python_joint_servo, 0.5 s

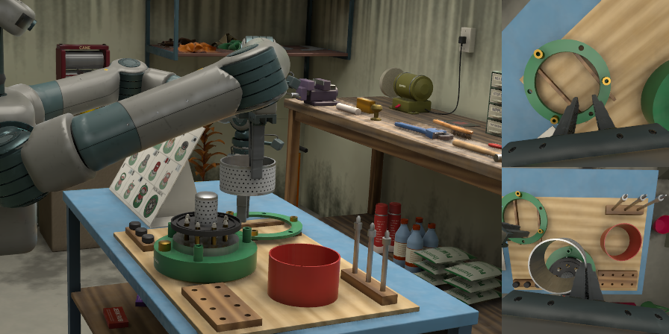R joints 115 22 -98 93 -68 90 -103, 600 -64 243, 1 0 -100, -13 -99 0, 3. L joints 102 31 -110 83 -78 78 -163, 693 209 62, 0 0 -100, -53 -85 0, 33. Torso joints 626. Base. Camera -115 -1632 646, 40 89 -22, 92 -40 4
right.servo_j([2.008, 0.379, -1.717, 1.618, -1.183, 1.571, -1.801])
right.gripper.move(0.003)
left.servo_j([1.775, 0.547, -1.915, 1.451, -1.370, 1.358, -2.844])
left.gripper.move(0.033)
torso.move(0.626)
base.move(0.000, 0.000, 0.000)

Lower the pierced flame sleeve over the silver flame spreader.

right.servo_j([2.061, 0.426, -1.691, 1.903, -1.127, 1.514, -1.573])
right.gripper.move(0.000)
left.servo_j([1.774, 0.545, -1.915, 1.447, -1.370, 1.358, -2.846])
